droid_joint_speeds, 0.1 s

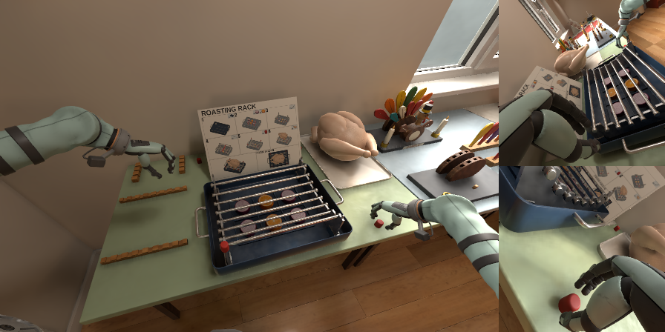R joints 42 40 -25 63 91 -68 -23, 590 -288 30, 0 0 -100, 71 71 0, 36, tips 13 15 105, 18 63 106, 4 64 105. L joints 18 96 -15 106 139 -58 -13, 438 365 254, -5 -19 -98, -76 64 -8, 18, tips 13 -24 105, 18 -54 105, 4 -54 106. Torso joints 256. Base. Head 16 37. Camera 135 24 628, 70 22 -68, 27 -96 -3

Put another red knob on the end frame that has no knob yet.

[0.00, -0.06, 0.00, -0.12, -0.02, 0.07, -0.12, 0.56, 0.000, 0.000, 0.000, 0.000, 0.000, 0.000, 0.000, 0.000, 0.000, 0.00, 0.00, 0.00, 0.00, 0.00, 0.00, 0.00, 0.78, 0.000, 0.000, 0.000, 0.000, 0.000, 0.000, 0.000, 0.000, 0.000, 0.000, 0.000, 0.000, 0.00, 0.00, 0.00]
